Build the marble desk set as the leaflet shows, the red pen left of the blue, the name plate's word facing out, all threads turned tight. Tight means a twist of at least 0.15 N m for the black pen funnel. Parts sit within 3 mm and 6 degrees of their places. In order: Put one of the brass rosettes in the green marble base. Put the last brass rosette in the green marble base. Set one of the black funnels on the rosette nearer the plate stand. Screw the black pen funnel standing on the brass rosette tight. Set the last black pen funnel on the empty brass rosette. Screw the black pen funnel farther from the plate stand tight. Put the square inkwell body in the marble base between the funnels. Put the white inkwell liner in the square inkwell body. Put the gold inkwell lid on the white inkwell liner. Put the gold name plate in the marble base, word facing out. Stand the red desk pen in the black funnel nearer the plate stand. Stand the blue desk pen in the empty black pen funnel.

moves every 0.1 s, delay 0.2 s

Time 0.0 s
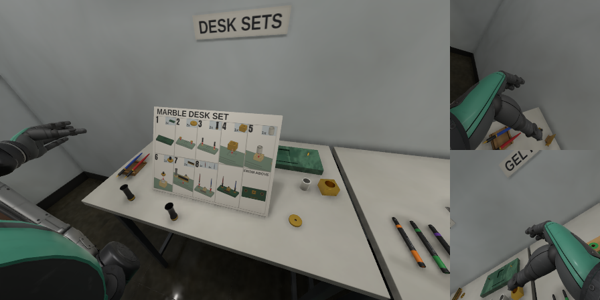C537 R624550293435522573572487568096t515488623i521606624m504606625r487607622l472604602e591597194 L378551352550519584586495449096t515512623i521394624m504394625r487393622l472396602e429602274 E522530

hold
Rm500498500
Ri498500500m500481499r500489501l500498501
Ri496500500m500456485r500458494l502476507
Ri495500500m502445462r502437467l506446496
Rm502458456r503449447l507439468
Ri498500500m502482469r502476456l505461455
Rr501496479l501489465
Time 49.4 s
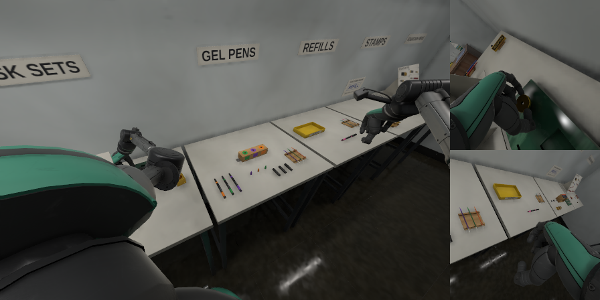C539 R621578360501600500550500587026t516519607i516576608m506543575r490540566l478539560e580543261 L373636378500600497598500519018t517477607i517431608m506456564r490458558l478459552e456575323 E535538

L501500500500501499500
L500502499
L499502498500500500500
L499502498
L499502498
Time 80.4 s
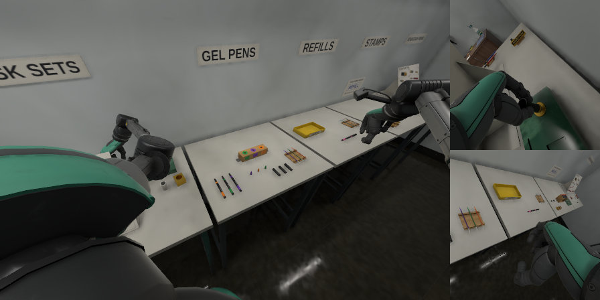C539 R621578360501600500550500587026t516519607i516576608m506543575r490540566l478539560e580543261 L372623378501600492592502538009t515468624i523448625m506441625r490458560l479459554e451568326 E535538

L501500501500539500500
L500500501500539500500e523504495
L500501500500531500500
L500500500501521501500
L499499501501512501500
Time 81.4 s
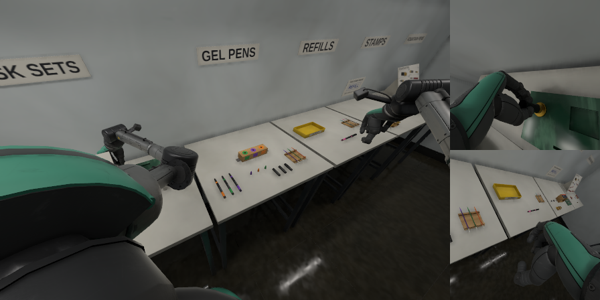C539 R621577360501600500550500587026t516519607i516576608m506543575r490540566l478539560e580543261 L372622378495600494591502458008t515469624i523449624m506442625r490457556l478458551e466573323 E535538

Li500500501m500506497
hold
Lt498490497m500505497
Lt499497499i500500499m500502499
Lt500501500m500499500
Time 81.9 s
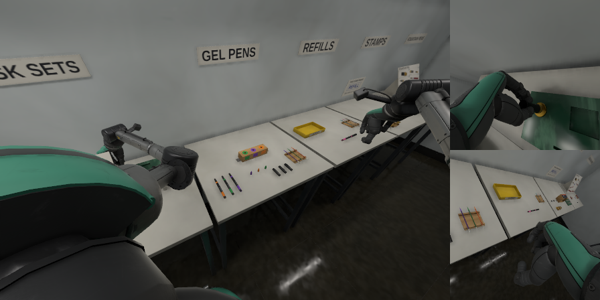C539 R621577360501600500550500587026t516519607i516576608m506543575r490540566l478539560e580543261 L373622378495600494591502458009t515469624i523449625m506443625r489457556l478458551e466573323 E535538

Lt500501500i500498499m500499500
Lt500501500i500497500m500498500
Lt500501500i500496501m500497500
Lt500504500i500492501m500493500r500501501l500501501
Lt500510499i501484501m500489500r500502504l500500503
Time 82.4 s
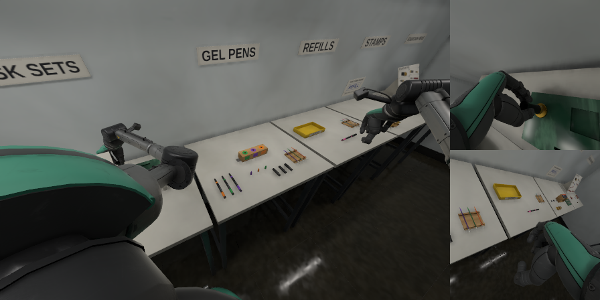C539 R621577360501600500550500587026t516519607i516576608m506543575r490540566l478539560e580543261 L372622378495600494591502458013t515472625i523447624m506441625r489457556l478458551e466573323 E535538

Li501485500r500501504l501502505
Lt500504500r500501507l501501503
Lt500498500i500496500m500498500l501502505
Lr500501505
L500500500500499500500r500500502
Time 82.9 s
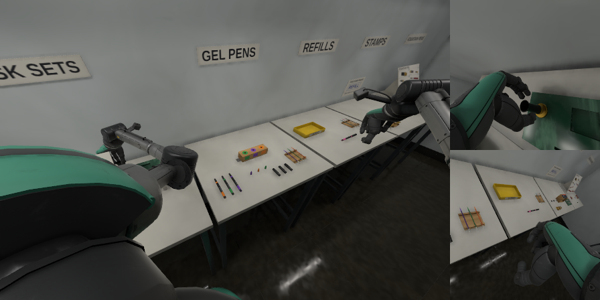C539 R621577360501600500550500587026t516519607i516576608m506543575r490540566l478539560e580543261 L372622378495600494591502458037t515481624i524430625m506430625r490459561l478460555e466573323 E535538

L499500499500492497500r500500501
L499500498499482494500l500500501
L498500498500470491500
L498500497501460488500
L498500495504453486500
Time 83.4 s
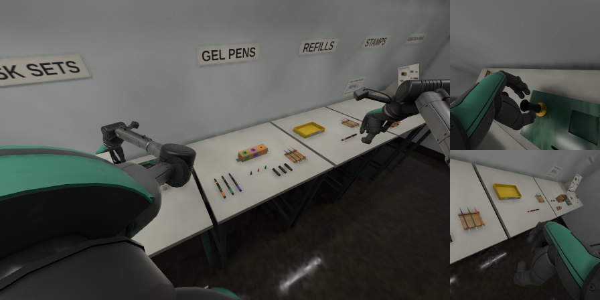C539 R621577360501600500550500587026t516519607i516576608m506543575r490540566l478539560e580543261 L372622378500600493595497470034t516478624i524429625m506429625r490460566l479461559e464571324 E535538

L499500494507448486500
L501500494509446487500
L502499495509446490500
L503499497506446495500e480484502
L504500498503445499500
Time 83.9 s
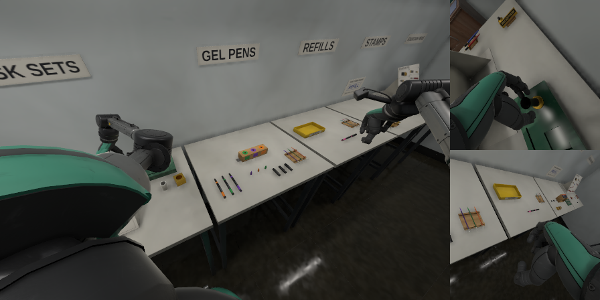C539 R621577360501600500550500587026t516519607i516576608m506543575r490540566l478539560e580543261 L373622377524596515580472553034t516478624i524429625m506429625r490460566l478461560e449562329 E535538

L504500498501445500500
L503500499500446500500t499498500i500502500m500503500
L503500500500450500500t499496500i500504500m500505500
L503500500500456500500i500504500
L503500500501466500500t500496500i500504500m500505500
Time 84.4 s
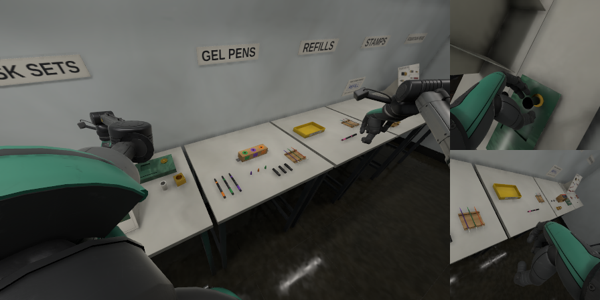C539 R621578360500600500550500587026t516519607i516576608m506543575r490540566l478539560e580543261 L374622376499594534497466594034t515478624i524429625m506429625r490460566l478461560e437556329 E535538

L501499500501476500500t500501500i500504500m500505500
L500499500500487500500t501501500i500504500m500505500
Li500504500m500505500
Li500505500m500505500
L500500499i500505500m500505500
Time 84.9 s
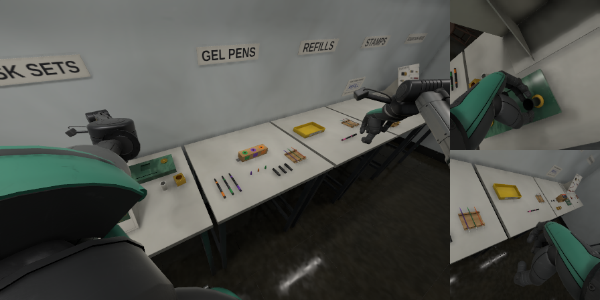C539 R621578360501600500550500587026t516519607i516576608m506543575r490540566l478539560e580543261 L375622377481594528447466578025t514477624i524436625m506437625r490460566l478461560e430553327 E535538

Li500505500m500505500
Li500505500m500505500
L500499500500501500500i500503500m500505500
L498499499500507500500t501497500i499501500m500501500
L496500498500516500500t501492499i499503499m500501499r500500499l501500499e505499502
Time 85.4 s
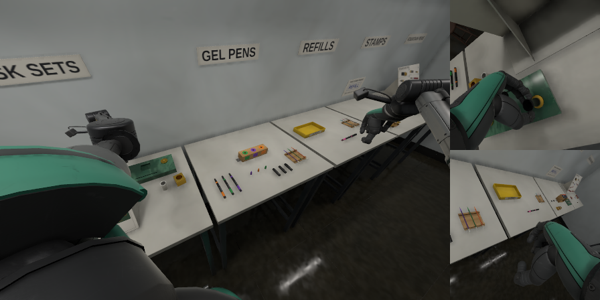C539 R621577360501600500550500587026t516519607i516576608m506543575r490540566l478539560e580543261 L375622376481594528447466578019t514478624i524442626m506445625r490460566l478461560e430553327 E535538

L494500498500526500500t501489498i499505498m500502498r500500497l501500497
L492500498500534500500t500489498m500503498
L491500498500541500500i498507497m499505497r500500497l501499497
L490500500500545501500t500490498r500500497l501499497
L490500501500547501500t501490498m500505498e519507502
